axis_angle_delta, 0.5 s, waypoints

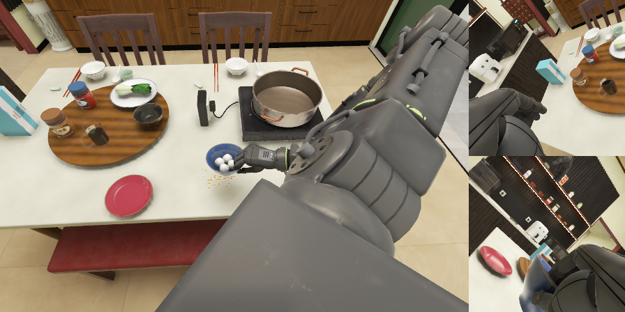R 296 -342 154, 55 24 -80, 70 38 60, 0, tips 18 36 103, 18 47 105, 6 40 103, -10 38 101, -22 41 91. L 570 -11 445, 0 0 -100, -100 0 0, 81, tips 13 10 103, 18 -89 104, 3 -90 105, -11 -90 102, -24 -88 86. Camera 98 -61 688, 36 -47 -81, -80 -60 0

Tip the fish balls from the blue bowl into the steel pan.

right position: 0.2 -11.6 7.5; rotation: -0.01 -0.03 -1.00 22.0; thumb: -0.4 3.4 -2.4; index: -0.2 -2.7 -1.6; middle: -0.1 -0.7 -0.4; ring: 0.1 -0.3 -0.1; little: 0.0 0.0 0.0
left position: 0.0 0.0 0.0; rotation: -0.59 -0.75 -0.29 0.1
